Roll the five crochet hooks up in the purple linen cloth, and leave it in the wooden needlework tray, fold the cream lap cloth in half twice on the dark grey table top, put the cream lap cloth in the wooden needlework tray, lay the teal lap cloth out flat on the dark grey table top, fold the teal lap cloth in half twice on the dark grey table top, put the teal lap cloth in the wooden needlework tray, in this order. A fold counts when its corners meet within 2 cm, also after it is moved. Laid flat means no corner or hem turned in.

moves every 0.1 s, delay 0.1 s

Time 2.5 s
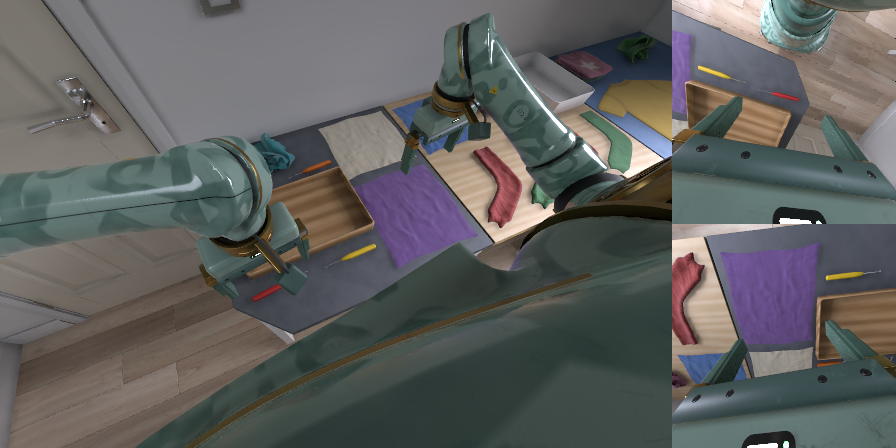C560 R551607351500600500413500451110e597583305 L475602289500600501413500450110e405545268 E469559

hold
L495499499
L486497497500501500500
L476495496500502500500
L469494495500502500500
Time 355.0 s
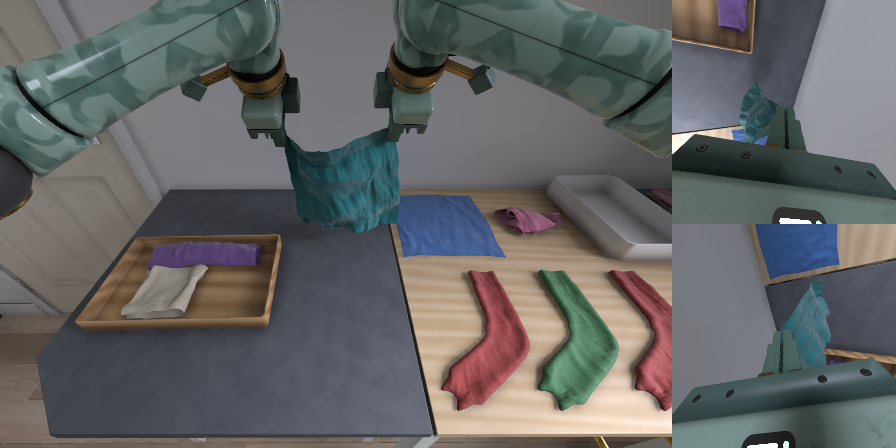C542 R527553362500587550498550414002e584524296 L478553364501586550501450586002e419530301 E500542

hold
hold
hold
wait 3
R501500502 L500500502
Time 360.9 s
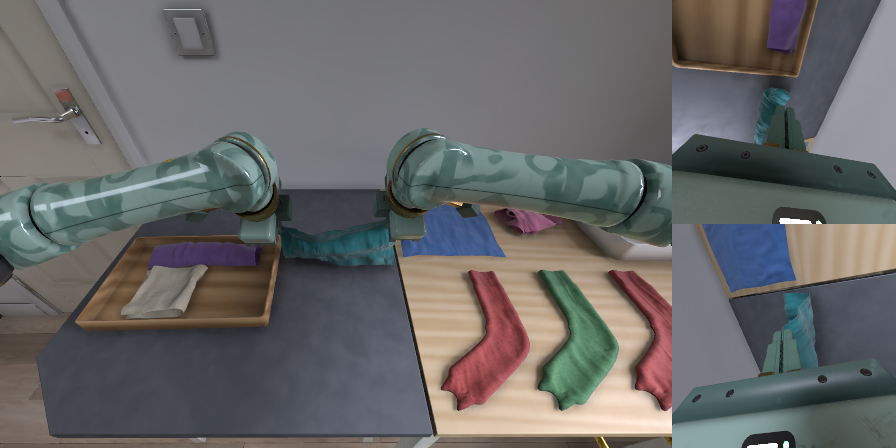C542 R528590344501586550498550414002e596543294 L474589345501586550502450586002e404551296 E500542

R500514482 L500514482
R500515482 L500514482498500500500
R500514483498500500500 L500514482
R500514483 L500514482498500500500
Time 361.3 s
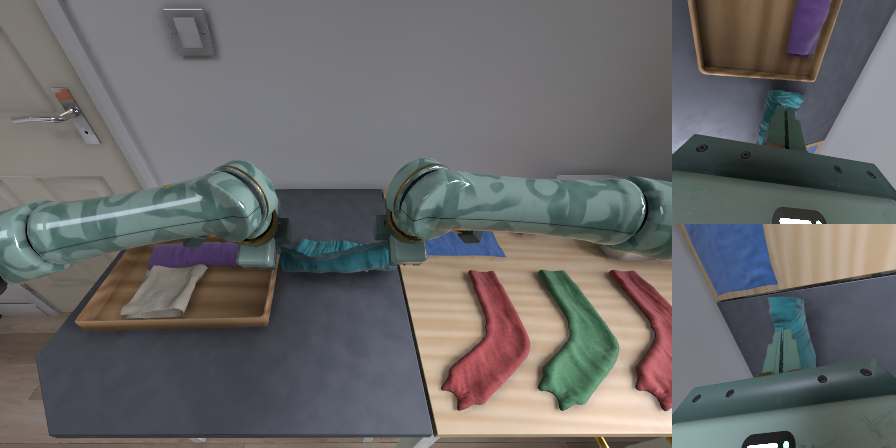C542 R528596336501587549498549413002e597545293 L473595338501588548502452587002e402554294 E500542

R500514482498500500500 L500514482
R500514482 L500514482498500501500
R500514483499499500500 L500514482
R500515483498499500500 L500514482498500500500
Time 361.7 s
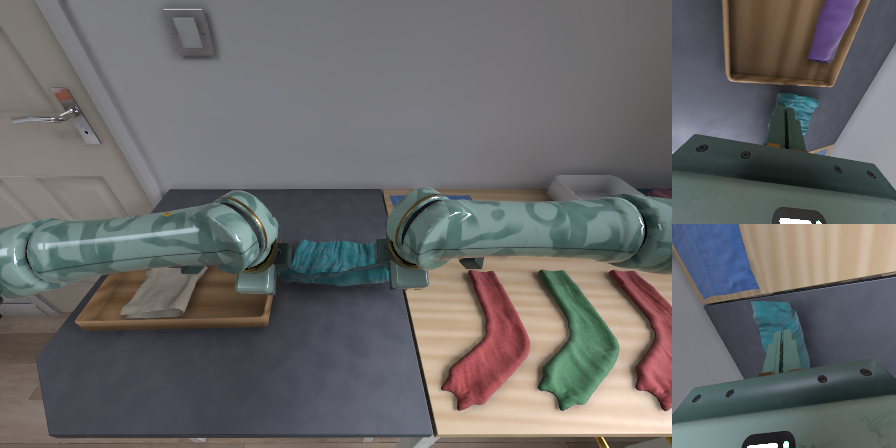C542 R528602329501588547498547412002e598548292 L473601330500589546502454589002e401557293 E500542

R499515482498500500500 L499514482
R499514483 L499514482498500500500
R500514482499500499500 L500514482
R500514482498500500500 L501514482498500500500
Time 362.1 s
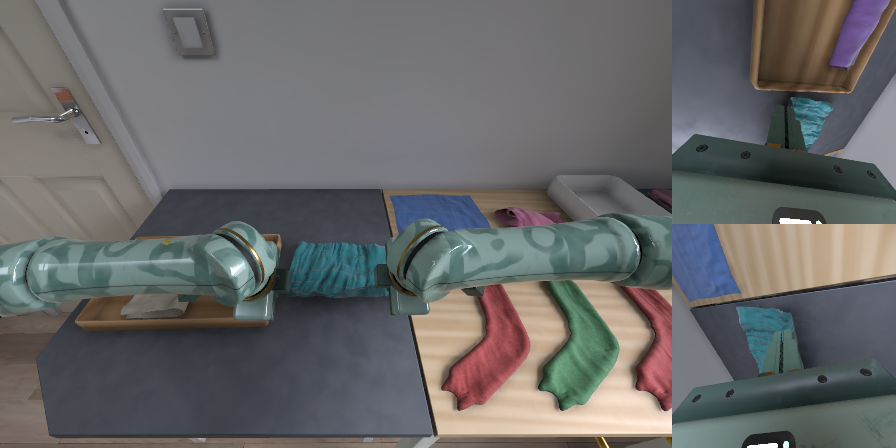C542 R528609320501589545498545411002e599552291 L473608321501590544502456590002e400561291 E500542

R500514482497500500500 L500514481498500500500
R500513481497500500500 L500513481497500500500
R500513481497500500500 L500513481497500500500
R500513481496500500500 L500512481497500500500
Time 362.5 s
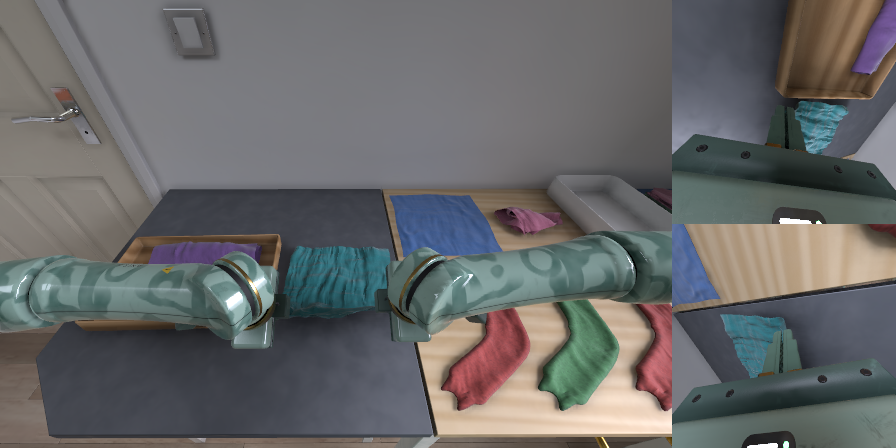C542 R528614313501591542498542409002e599555291 L473614315500591541502459591002e400563290 E500542

R500512482496500500500 L500511481496500500500
R499511482497500500500 L500511481496500500500
R500509483498500500500 L500508483
R500507484498500500500 L500506484498500500500
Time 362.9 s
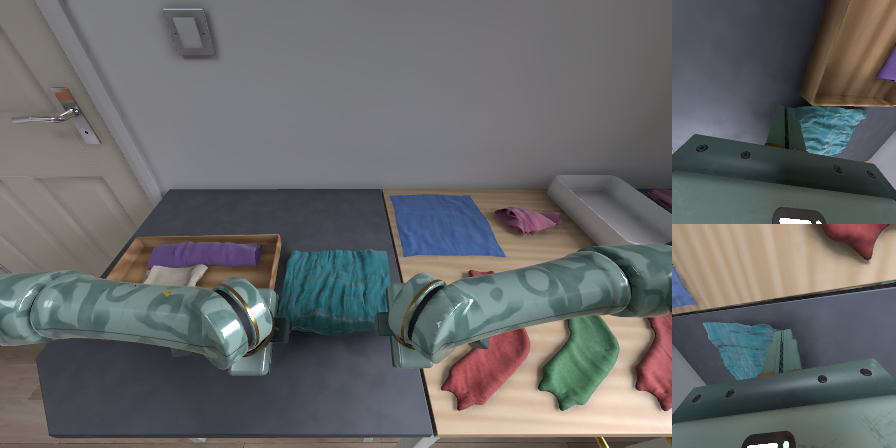C542 R527619306501593537498537407002e598558290 L473619307501593537502463593002e400566289 E500542

R500506484498500500500 L500506484
R500505485498500500500 L500505485498500500500
R500503488 L500503487498500500500
R500502491499500500500 L500502491
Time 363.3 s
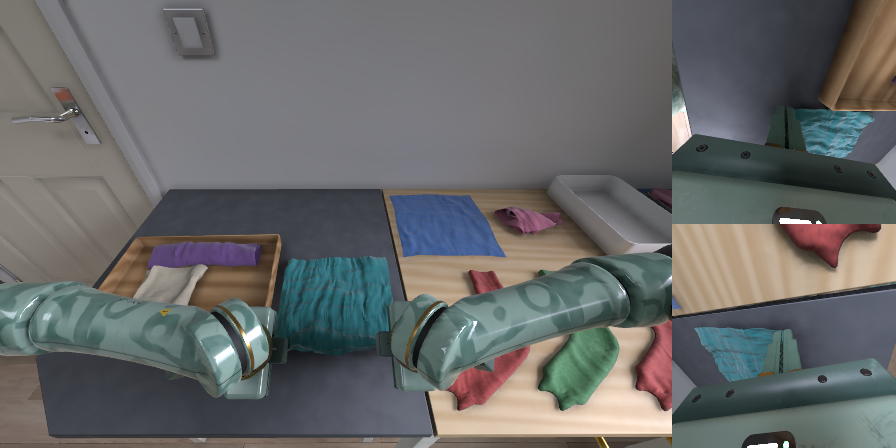C542 R527622299501594535498535406002e598560290 L473621300501594535502465594002e400568288 E500542

R500502495499500500500 L500501495
hold
R500500499 L500500499
hold
R500499499500500500511 L500500499500500500511
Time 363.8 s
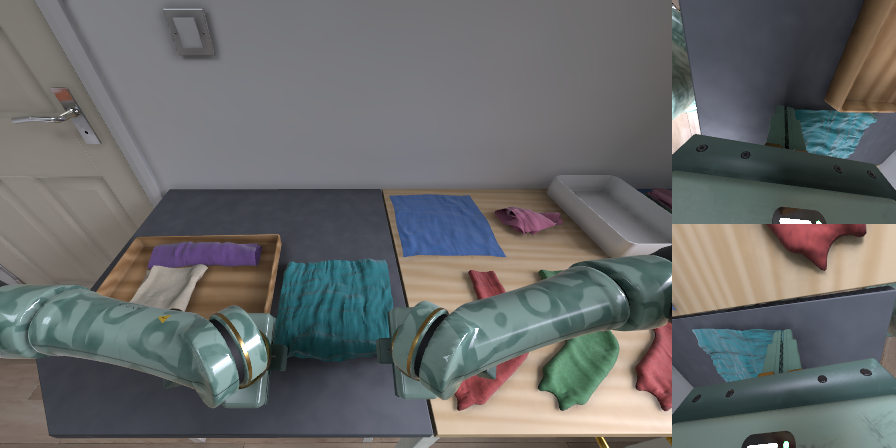C542 R527623298501594534498534406002e597561290 L473622298501594534502466594002e400569288 E500542

R500499497 L500499497
R500499495 L500499496
L500499497
L500499498
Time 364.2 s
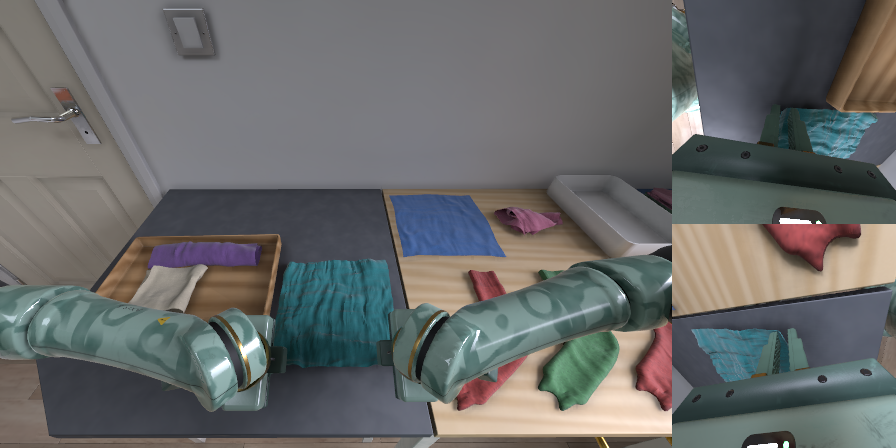C542 R527622296501594534498534406013e597561290 L472622298501594534502466594013e400569288 E500542

hold
hold
hold
R500500498497500500500 L500501499497500500500
R500501497493499500500 L500501497493500500500
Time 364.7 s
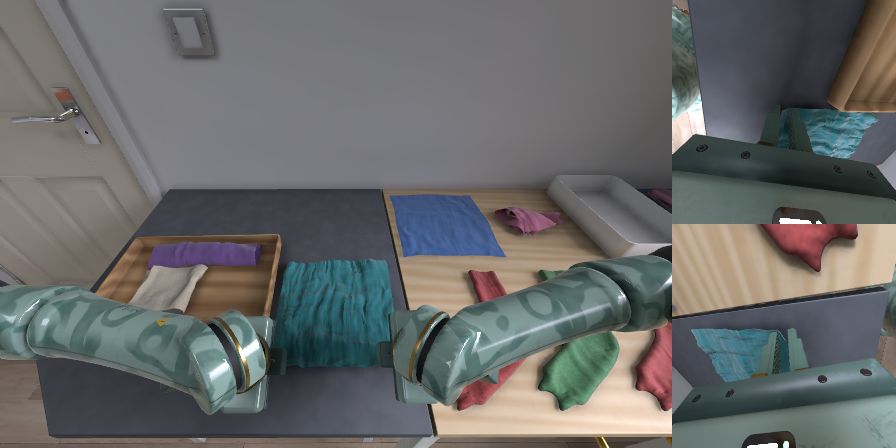C542 R527622296501594534498534406013e597561290 L472622297501594534502466594013e400568288 E500542

R499501495490499500500 L500501496490500500500
R500502494488500500500 L501502495488500500500
R500502493488500500500 L501502493487500500500
R500502492488500500500 L500502491488500500500
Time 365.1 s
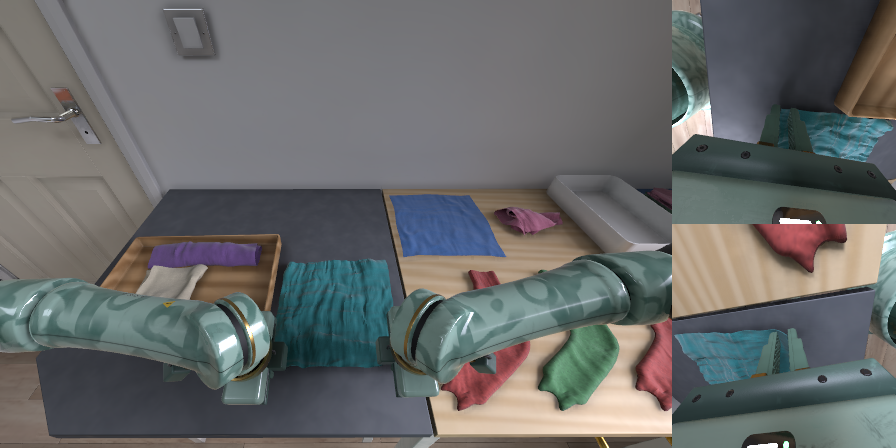C542 R527623294501598521498521402013e598560290 L473623296500598521502479598013e400567289 E500542

R500501491490500500500 L500501490490500500500
R500501490492500500500 L500501490492500500500e500502499
R500501490494500500500 L500500490494500500500e500503499
R500500490496500500500 L500500491496500500500e500502499
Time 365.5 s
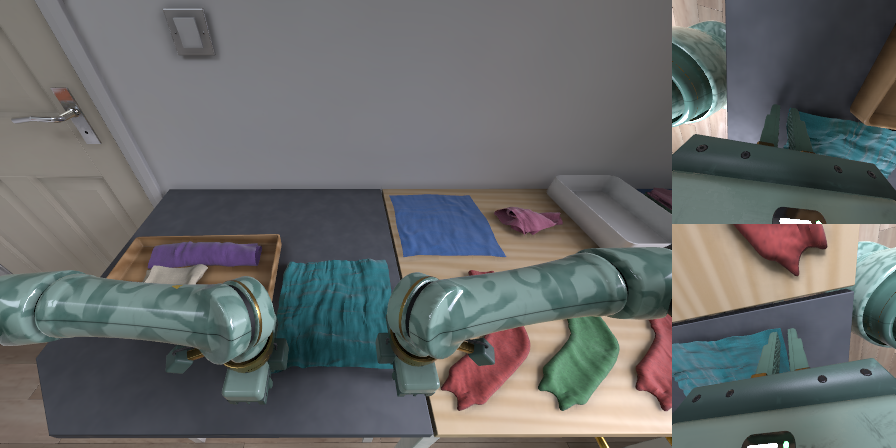C542 R527624291500600506498506400013e598559290 L473623292500600506502494600013e400567289 E500542

R500500491498500500500 L500500491497500500500
R500500491498500500500 L500499491
R500500492 L500499493499500500500
R500500494499500500500 L500499495499500500500
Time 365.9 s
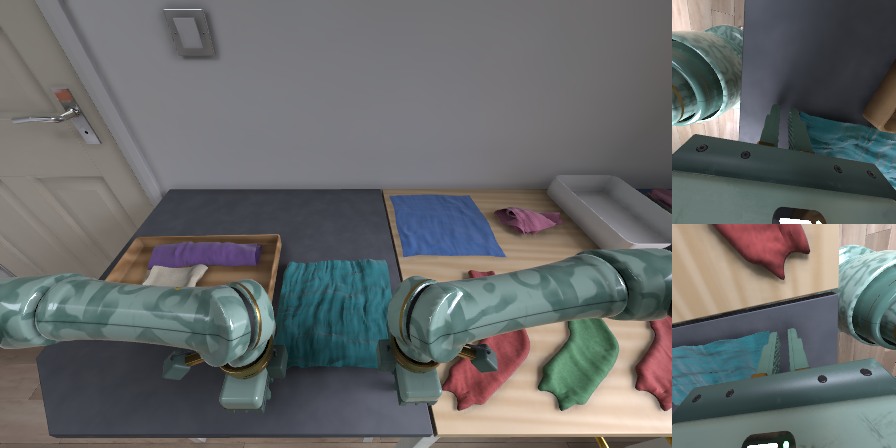C542 R527624287500600501498501400013e598559290 L472624288500600501502499600013e400567289 E500542

L500500497
hold
R500499500
hold
L500499499
R500496499 L500496499
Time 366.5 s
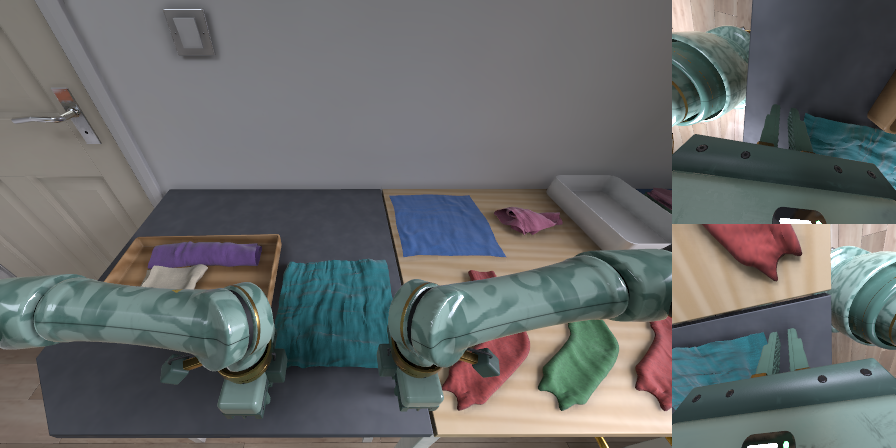C542 R527624285500600500498500400013e598559290 L472624287500600500502500600013e400567289 E500542

R500492499500500500503 L500492499500500500503
R501488500 L499489499
R502486501499500500509 L498487500500500500507
R503486503 L497486503
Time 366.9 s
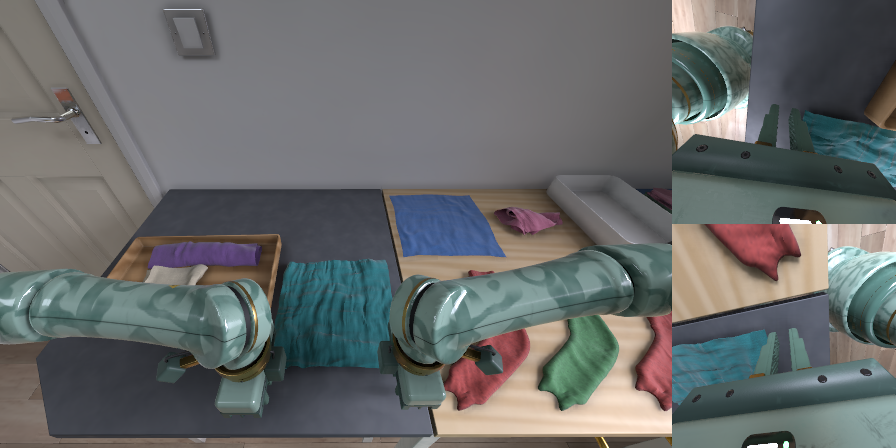C542 R527621285500600500498500400016e598557290 L472621287500600500502500600016e400565289 E500542

R504486504500500500507 L496486505500500500507
R504486505 L496486505
R504486505500500500503 L496487505500500500503
R504489504 L496489504
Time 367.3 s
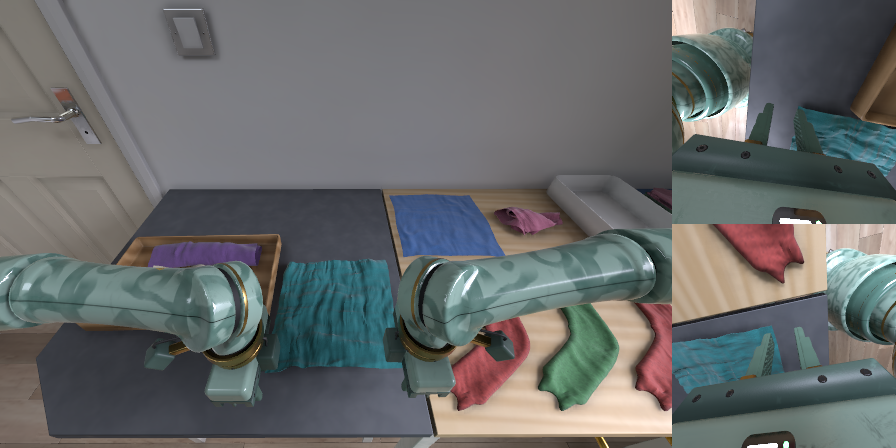C542 R529615287500600500498500400030e600552290 L471615288500600500502500600030e398560290 E500542

R503492503 L497491503
R502495502
hold
L500500500
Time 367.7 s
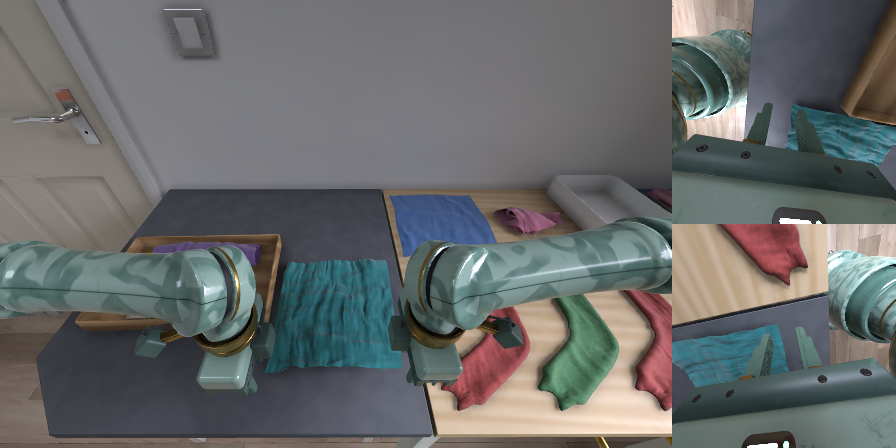C542 R530612289500600500498500400033e602549290 L470611290500600500502500600033e397557290 E500542

hold
L500499501
L501499507
L503499515
L505499524
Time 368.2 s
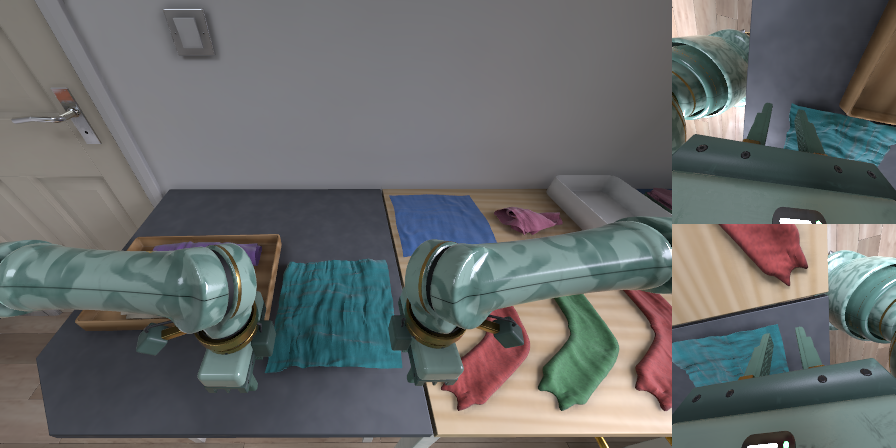C542 R530612289500600500498500400033e602549290 L470611291500600500502500600033e397557290 E500542

L506498529
L507498532501500500500e510503506
L507498533
L507499533
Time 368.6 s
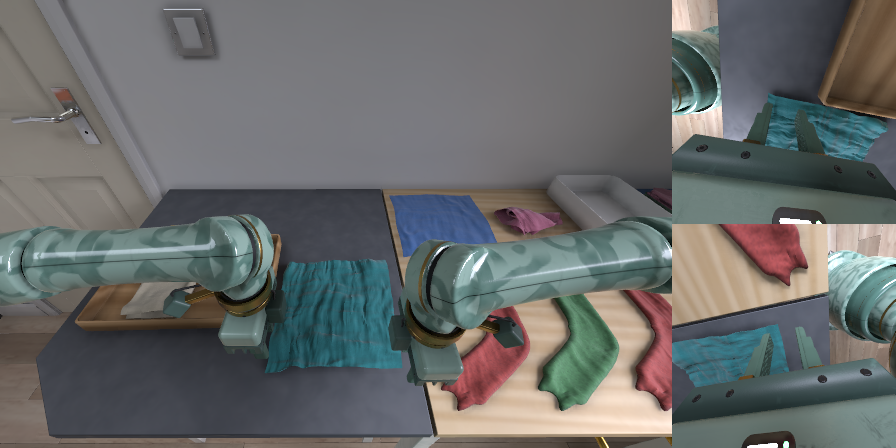C542 R530612289500600500498500400033e602549290 L472610303500600500502500600033e400557293 E500542

L507498533501500500503
L506500533
L505502533501500500504
L504504533
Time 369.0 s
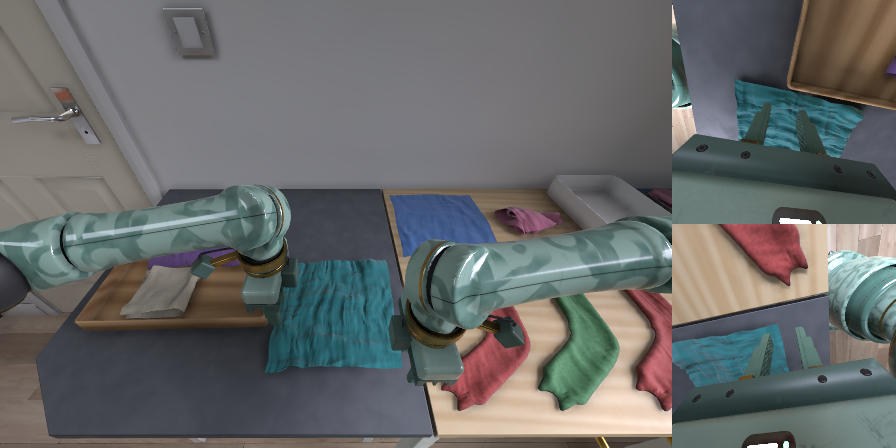C542 R530611289500600500498500400033e602549290 L476610317499600500502500600036e406557296 E500542

L504505533501500499504
L503506533
L503507533501500500504
L503507533
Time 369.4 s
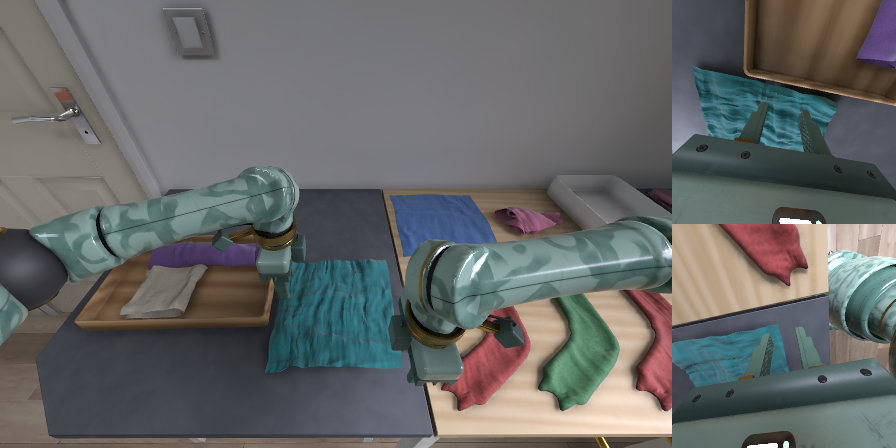C542 R530611289500600500498500400033e602549290 L477612332500600499502501600044e413559298 E500542

L503507531
L502505526
L502504519
L501502510
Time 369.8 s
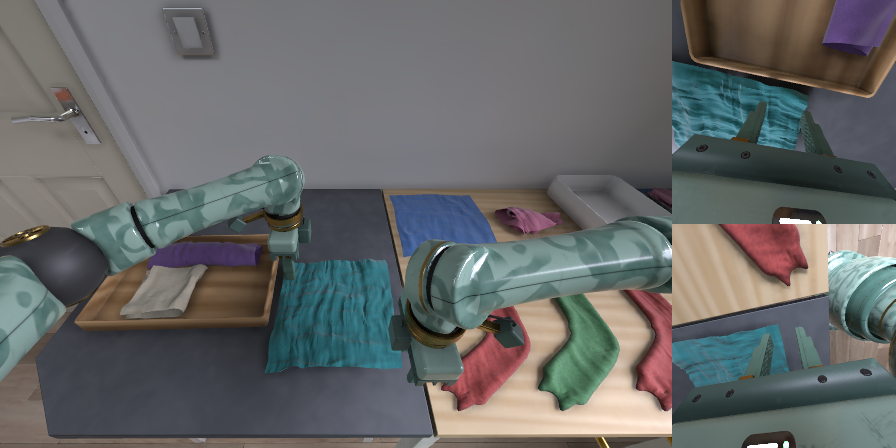C542 R530611289500600500498500400033e602549290 L479615344500600499502501600048e421561300 E500542

L500500503501500500503
L500499500
hold
hold
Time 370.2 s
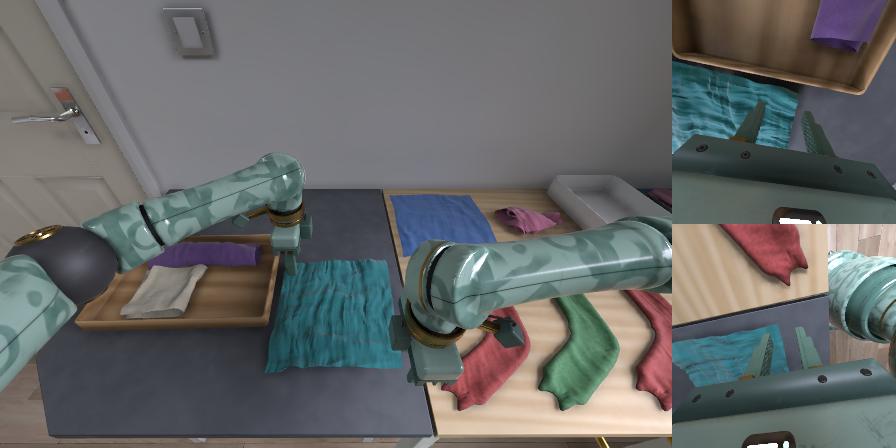C542 R530611289500600500498500400033e602549290 L479616347500600500502500600051e423561300 E500542

hold
L499501500500500500493
L498503500500500500481
L497505500
L496506500500499500488
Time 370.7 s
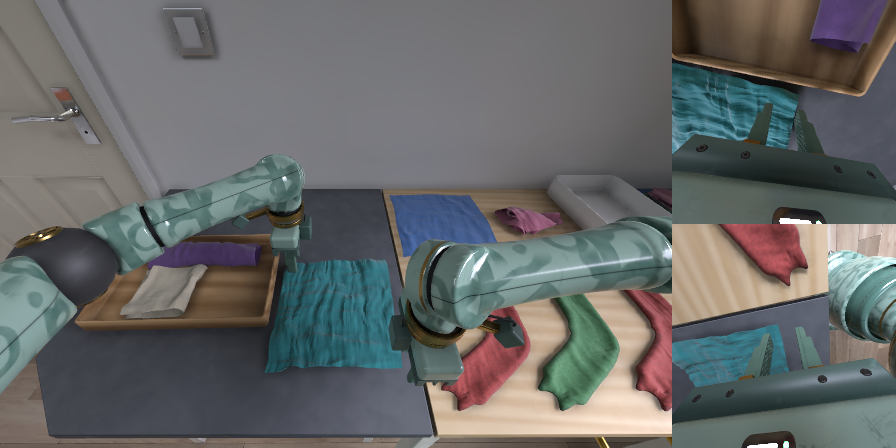C542 R530611289500600500498500400033e602549290 L479617347500600500502500600032e423561300 E500542

L496506500
L496506500500500500493
L497506500
L498505500
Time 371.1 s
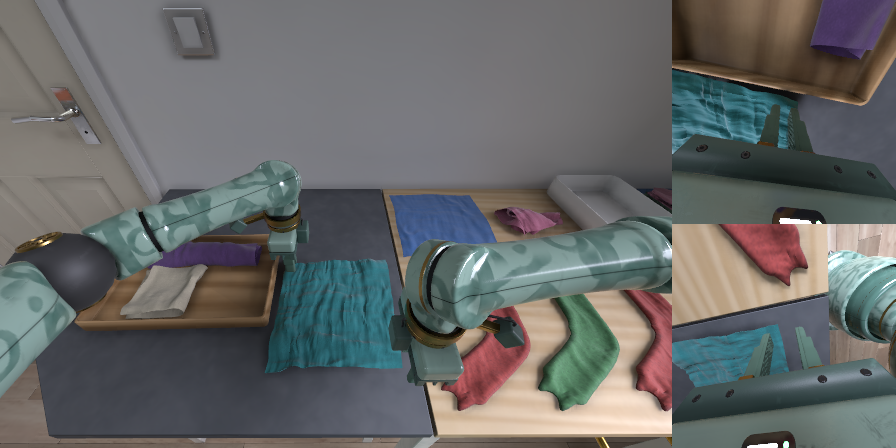C542 R530611289500600500498500400033e602549290 L477620348500600500502500600013e422563299 E500542

L499504500
L500504500
L501504500
L502503499
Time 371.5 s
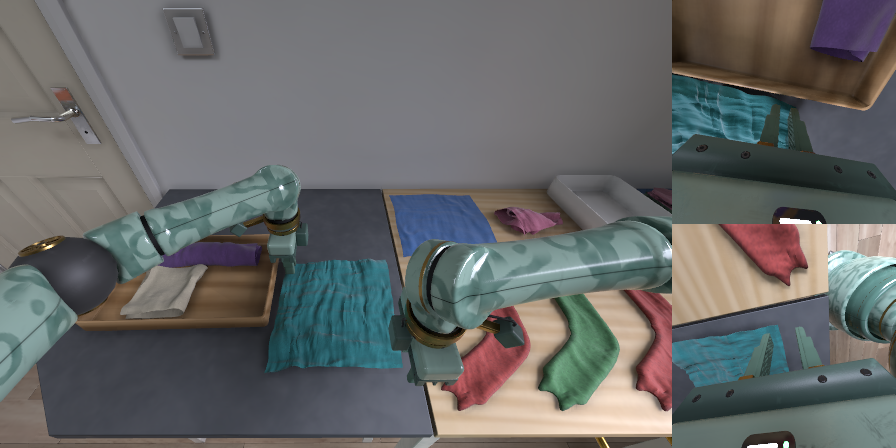C542 R530611289500600500498500400033e602549290 L477622348500600500502500600013e422564299 E500542

L502503499
L501503499
L500502500
L500502500
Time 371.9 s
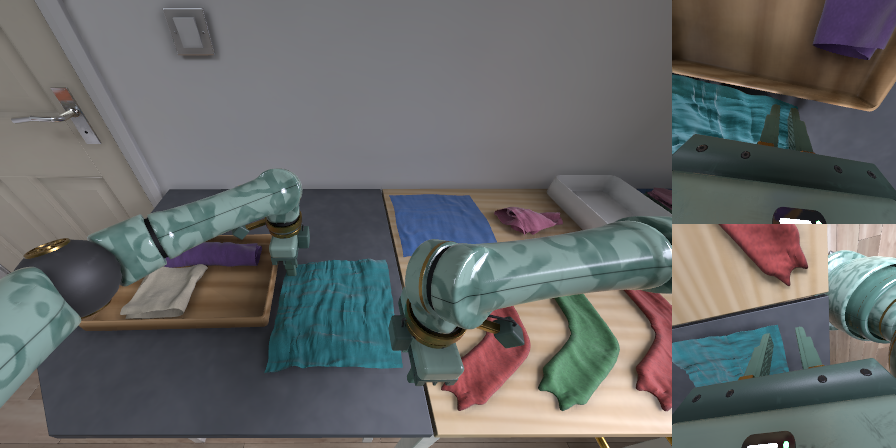C542 R530611289500600500498500400033e602549290 L477624348500600500502500600013e423565299 E500542

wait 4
L500500500
L500501499
L500502499
hold
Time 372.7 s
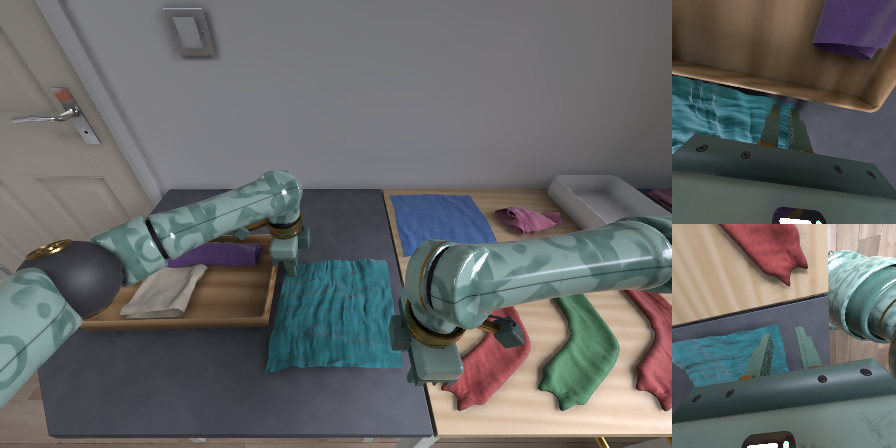C542 R530611289500600500498500400033e602549290 L477624348500600500502500600013e423565299 E500542

hold
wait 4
L500499499500500499500
L500495499
L500490498
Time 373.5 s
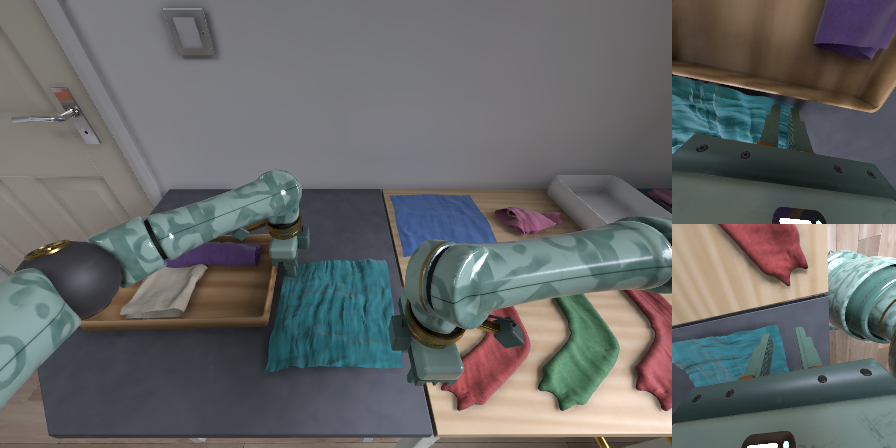C542 R530611289500600500498500400033e602549290 L477624348500600500502500600013e423565299 E500542

L500487496500500500509
L501488493
L501490490500500500515
L501491489
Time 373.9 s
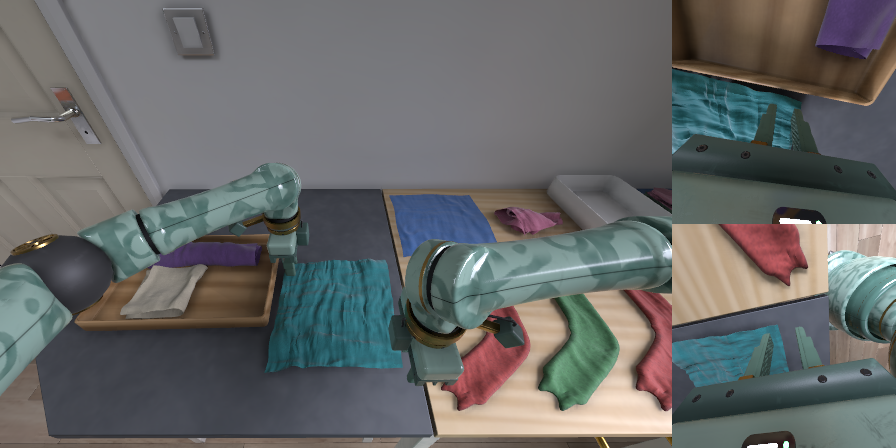C542 R530611289500600500498500400033e602549290 L478619346501600500502500600029e421563299 E500542

L501491489500500500504
L500493490
L500495492
L501497495
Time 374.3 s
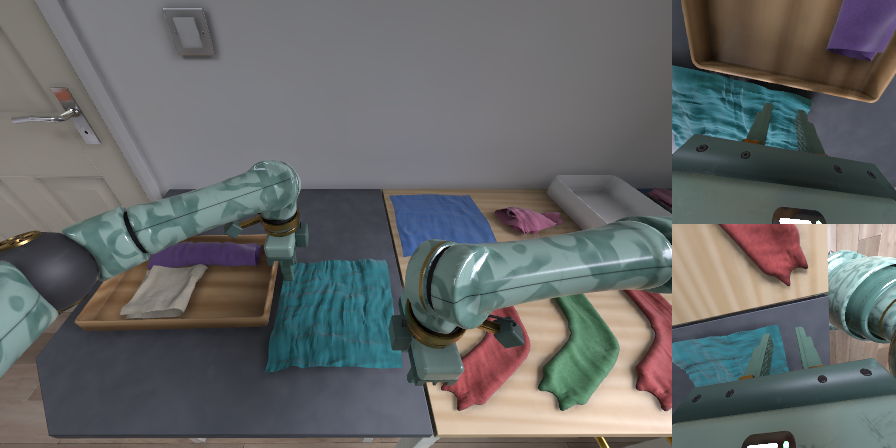C542 R530611289500600500498500400033e602549290 L478616342501600501502499600033e418562299 E500542

hold
hold
hold
R499500500500504500500 L504499501500504500500
R499500501500509500500 L510498502501509501500
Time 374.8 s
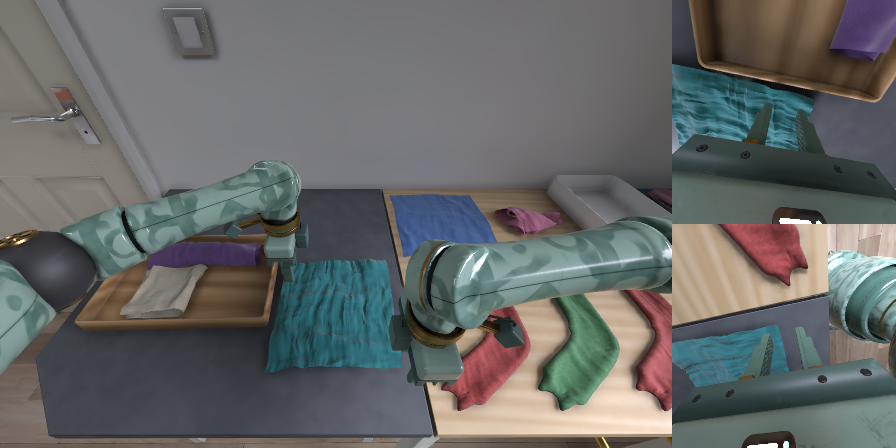C542 R530611289500600500498500400033e602549290 L478615341501600500502500600033e418561299 E500542

R500500502500513501500 L515498503502513501500
R500500503500515501500 L517498504502515501500
R499500503500516500500 L518497504502516501500
R498501503500517500500 L519497504502517501500
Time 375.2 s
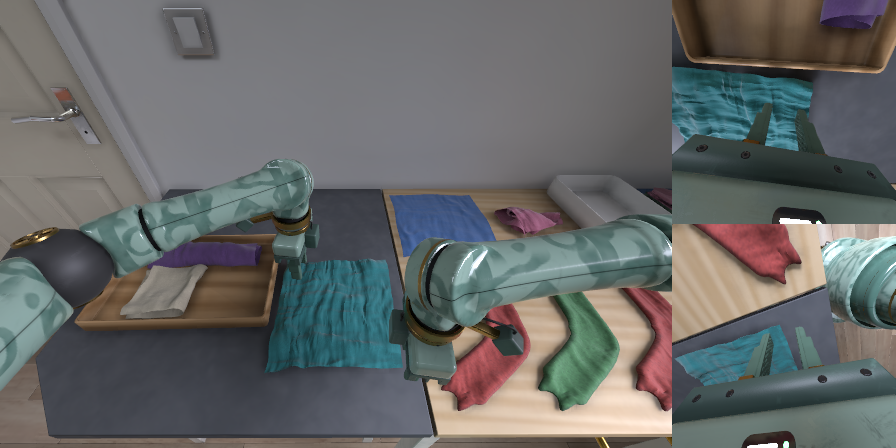C542 R530612290500600500478500403033e601548290 L485615342499600502522498597033e425562301 E500542

R499501503500517500500 L520497504502517501500
R499500503500517501500 L520497504502517501500
R499500503500518501500 L520497505503518500500
R499500503501517500500 L520497505503518500500
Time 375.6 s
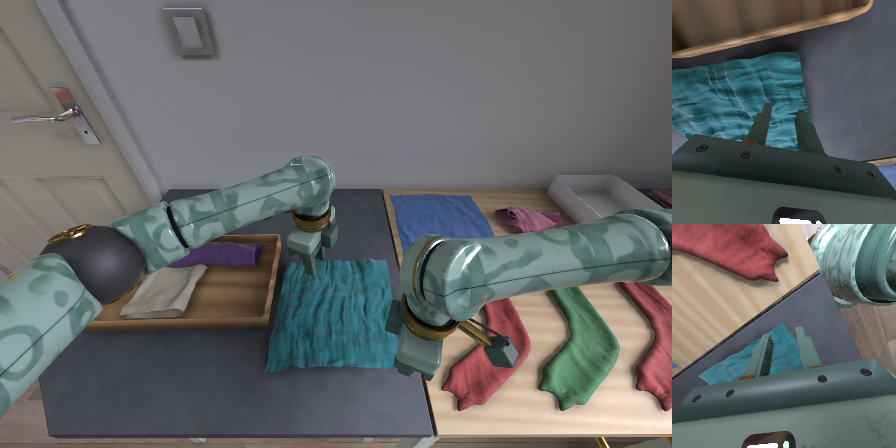C542 R529612291500600500456499410033e601547290 L492614344499600505544496590033e432562301 E500542

R499500503501517500500 L520497504502517501500
R499501503500517501500 L520497504502517501500
R499501503500517501500 L520498504503517501500
R498502503500517500500 L519499504503517501500
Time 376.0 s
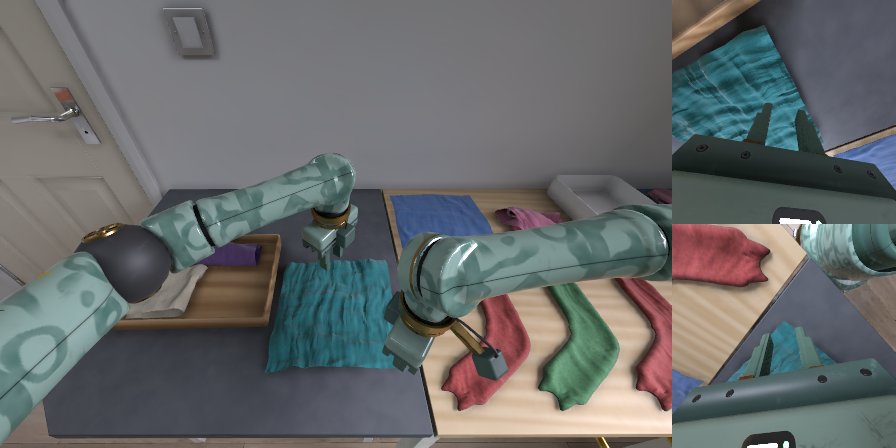C542 R529613293500600500434500425033e600546291 L501613346499600508566495575033e440562302 E500542

R498503503500517500500 L519501503502517501500
R498504502500517500500 L519503503502517502500
R499504502500517501500 L518505503502517502500
R498505502500517501500 L518505502502517502500
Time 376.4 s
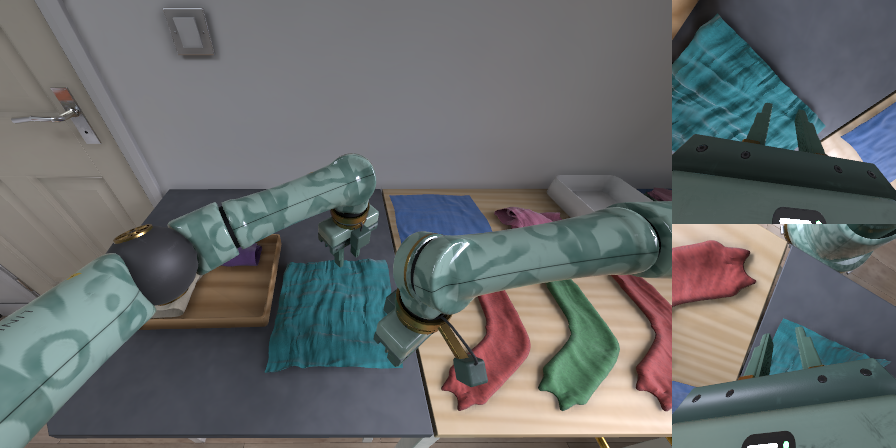C542 R528614294500600500415500447033e599545292 L510614347499599511585495553033e451562301 E500542

R498505502500518500500 L518505502502517502500
R498505503500517500500 L519505503502517502500
R498505503500517501500 L519505503502517502500
R498505502500517501500 L519505503503517502500
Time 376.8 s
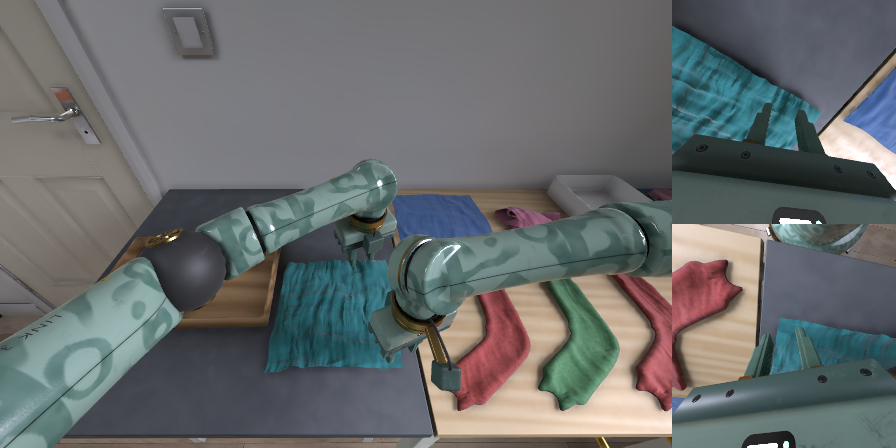C542 R528616296500600500405500467033e598545292 L517616348499599513595497532033e458562299 E500542

R498505502500517500500 L518504502503517502500
R498505502500516500500 L517504502502516502500
R498504502500513500500 L515504502502514501500
R499503501500510501500 L511503502502510501500
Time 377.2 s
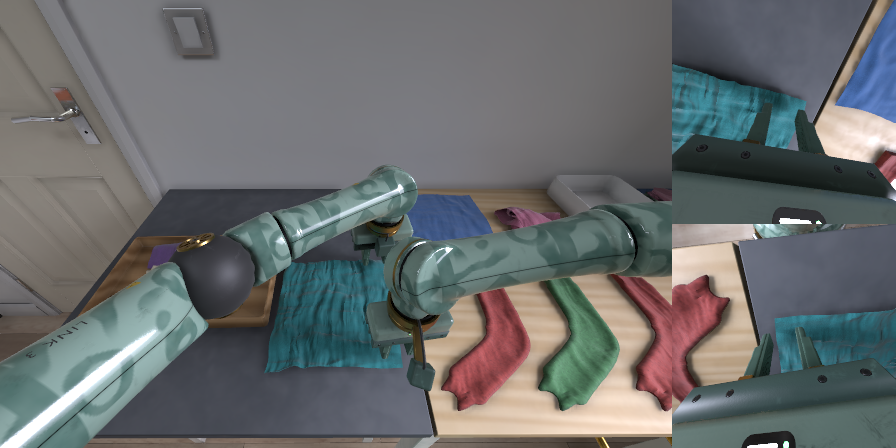C542 R527619297500600500400500493033e596546293 L525619349500599516600499508033e467561296 E500542

R499501500501506500500 L506501501501505501500
R500500500 L502499500500502500500
R500499500500500500500
hold
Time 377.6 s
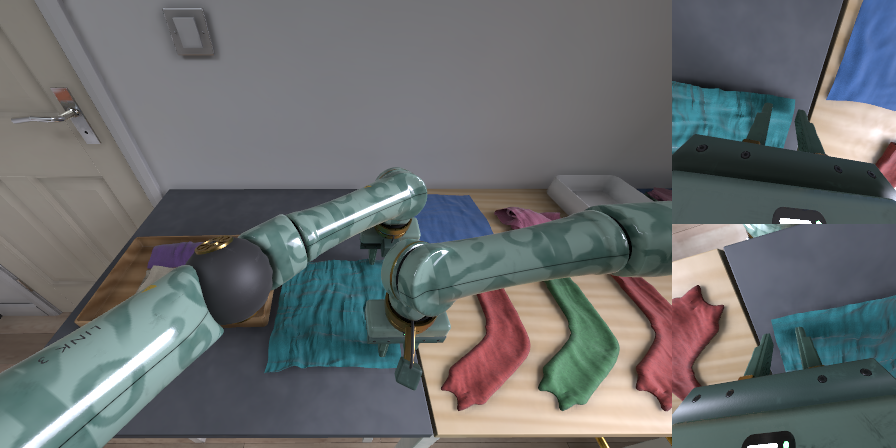C542 R526620297500600500400500502033e596546293 L528619350500599517600500498033e471561295 E500542

R500500499
R500501499 L501501500501500500500
R500503498 L501503500
R501505498 L502504500502500500500
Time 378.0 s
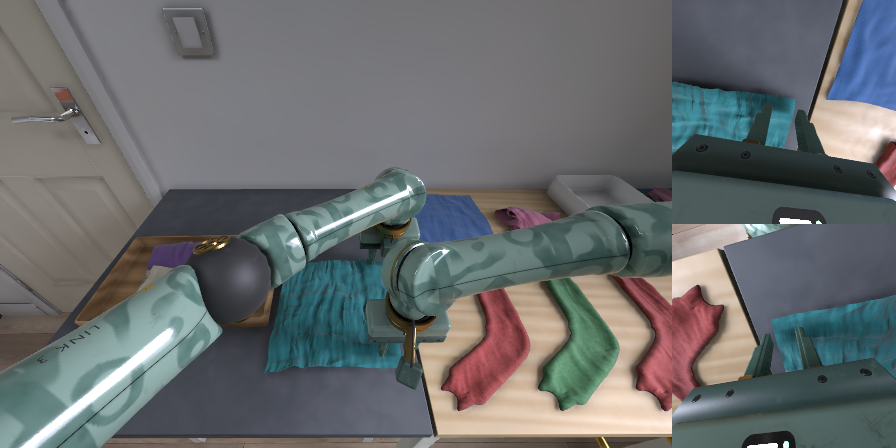C542 R526620297500600500400500502033e596546293 L528620350500598517600500497033e471561295 E500542

R501506497 L502505501503499500500
R500506497 L502505501503499500500
R500505497e501508498 L502505501502500500500
R500505498 L502504501502500500500
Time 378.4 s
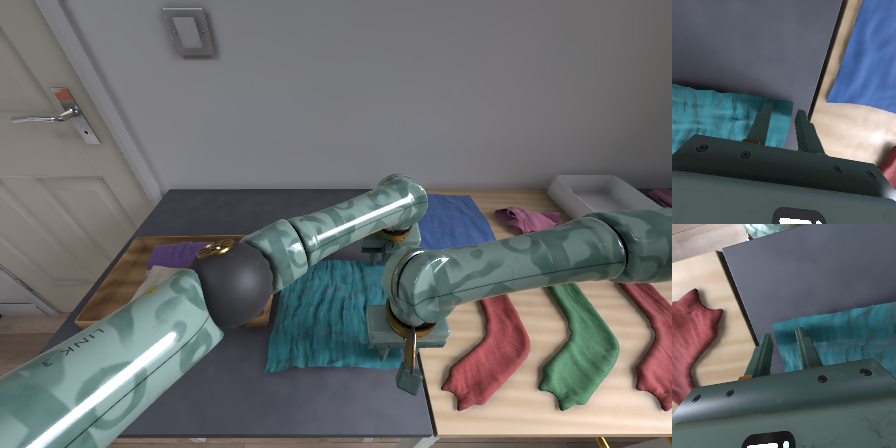C542 R527623296500600500400500502033e596548293 L529622350500598521600500498033e472562294 E500542

R501504498 L502503500
R500502499
hold
hold
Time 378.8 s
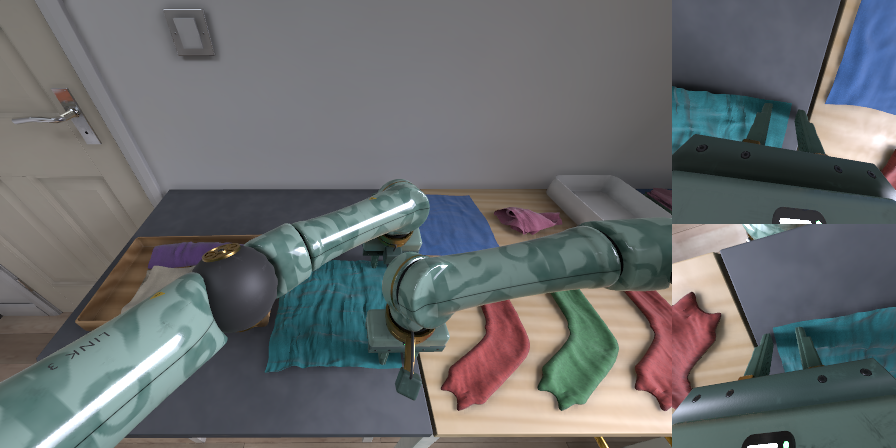C542 R527625296500600500400500502033e596550293 L530624351500598522600500498033e473563293 E500542

hold
R500500499 L500500500
R500501499 L500502500
R500503500 L500503500
R500504500 L500504500
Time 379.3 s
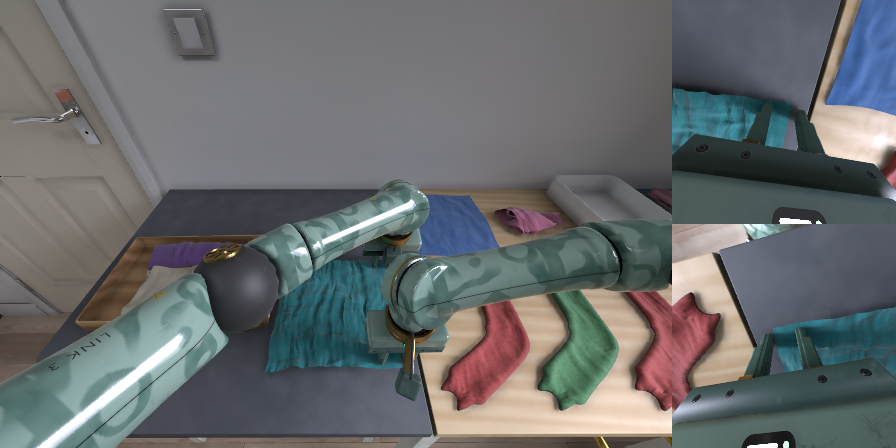C542 R527625296500600500400500502033e596551293 L530624351500597522600500498033e473563293 E500542

R500504500
hold
L500503500500500499500
R500503500
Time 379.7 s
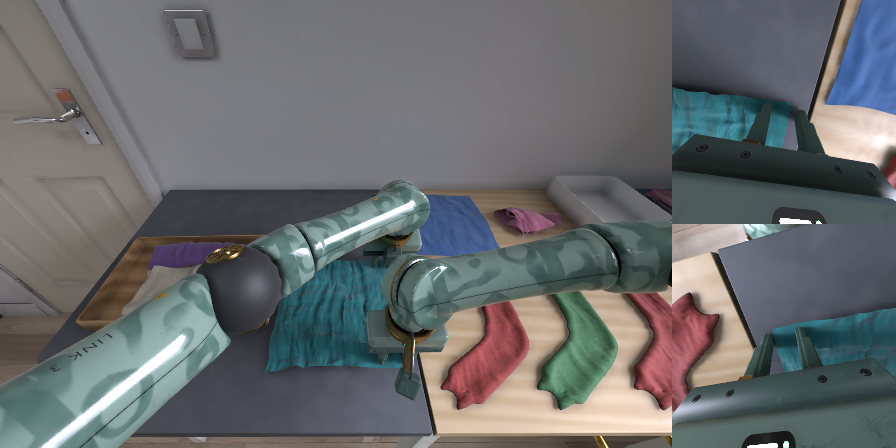C542 R527625296499600500400499502033e596551293 L530624351500597523600501498033e474563293 E500542

L500504500
hold
R501503500500499500497 L500503500500500499496
hold
R501503500500500499495 L501503500500500499496
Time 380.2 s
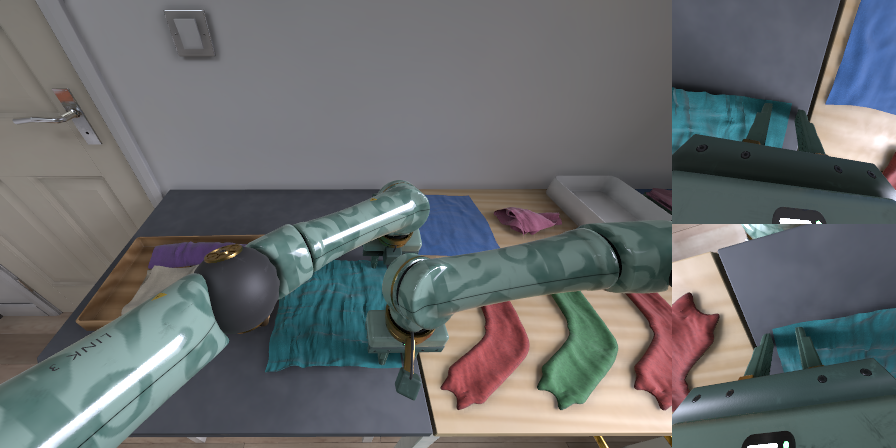C542 R527625296499600500400499502030e597551293 L530624351500597523600501498029e473563294 E500542

R502503500 L502504500
L502504500500499500497
L501503500
R502503500500500499495 L501503500499500499497
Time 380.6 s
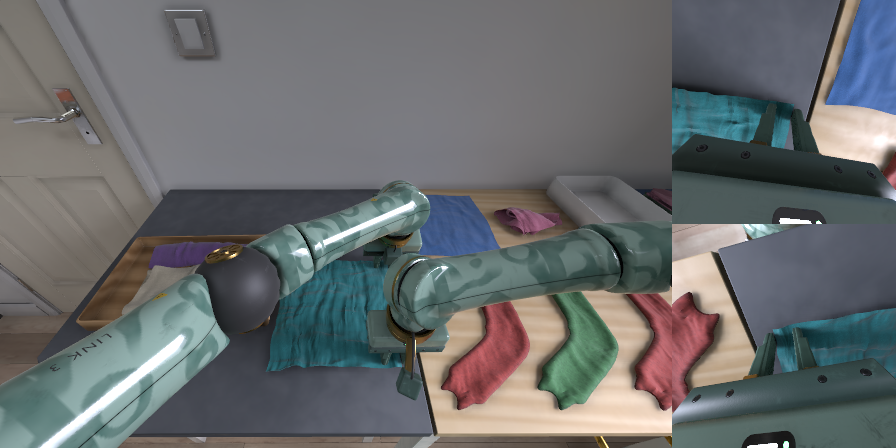C542 R527625296499600500400499502025e597551293 L530624351499597523600501498023e474562293 E500542

L501503500
R503503500500500499496 L502503500500500499496
L502504500
R503503500500500500496 L502504500500500499496
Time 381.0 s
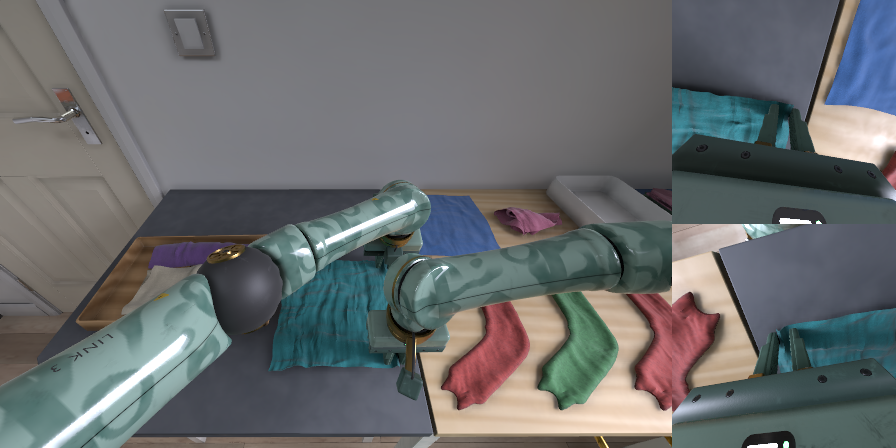C542 R527625296499600500400499502017e597551292 L530624351500597523600501498017e475562293 E500542

hold
R502504500 L502503500
hold
R502503500500500499496 L501504500500500500496
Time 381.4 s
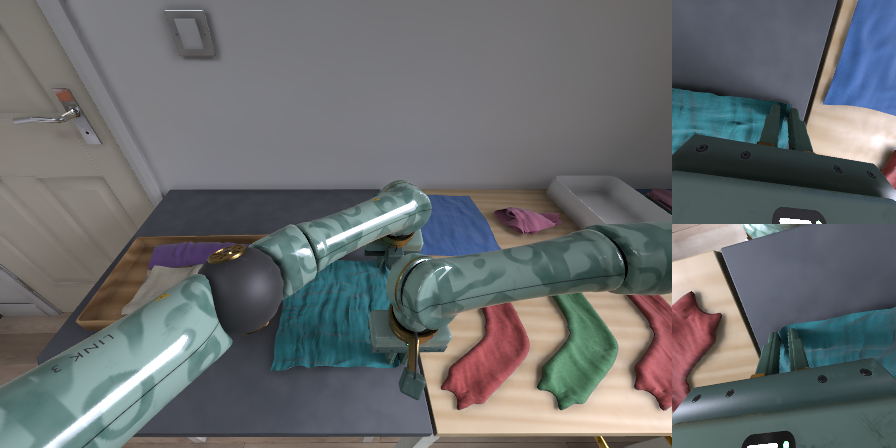C542 R528625296498600500400498502013e598551292 L531624351500597523600500498013e475562293 E500542

L501504500
R503503500500500499495 L502504499500500500495
R504504500 L503503499
L503504500499500499500
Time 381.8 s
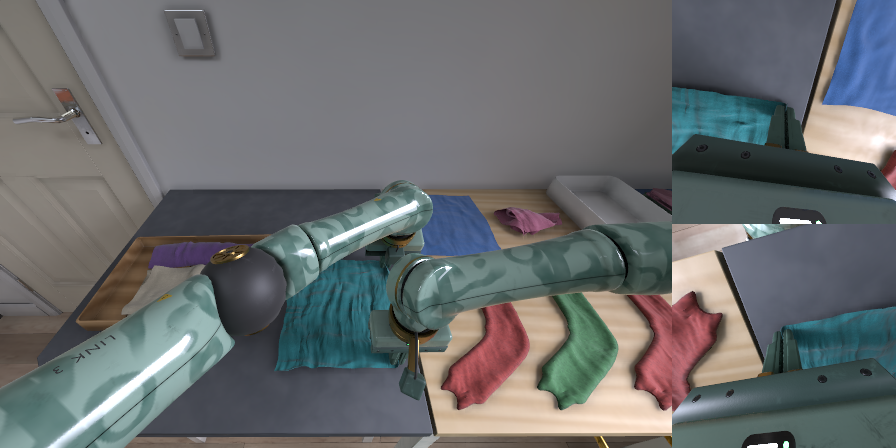C542 R528625296499600500400499502002e598551292 L531624351500597523600501498002e476562292 E500542

R503503500
hold
L500503500
R501504500
